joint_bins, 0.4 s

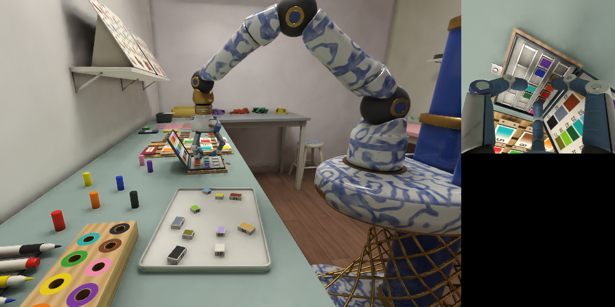R joints -3 44 -32 86 26 56 -38, 562 -162 45, 0 0 -100, 100 4 0, 44, tips 0 -27 134, 26 17 136, -28 16 137. Torso joints 448. Base. Camera 503 592 277, -4 -96 -29, -100 4 0

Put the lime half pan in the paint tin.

85 121 113 144 137 126 206 49 128 129 128 126 126 127 130 127 127 128 128 128 128
